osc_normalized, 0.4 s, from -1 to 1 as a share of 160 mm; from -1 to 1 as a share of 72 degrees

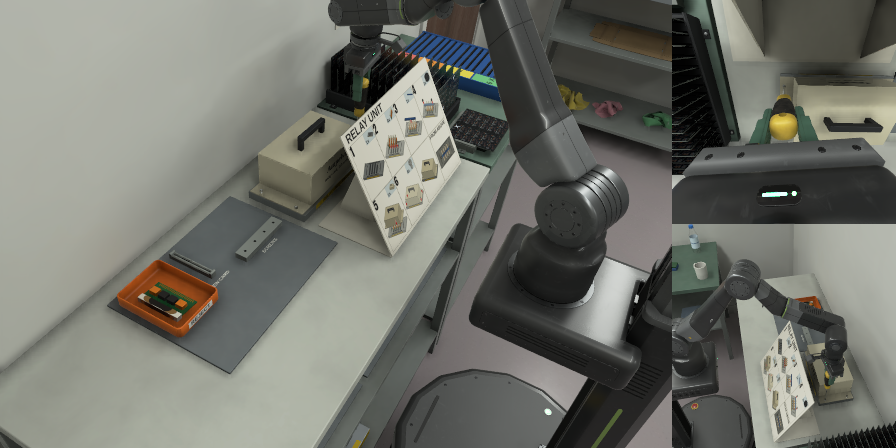R 628 -261 196, -1 1 -100, -9 100 1, 31. Base. Camera 74 901 934, 34 -66 -68, -87 -50 5

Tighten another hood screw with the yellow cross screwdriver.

[-0.001, 0.003, 0.034, 0.000, -0.001, 0.179, 0.61, 0.000, 0.000, 0.000]
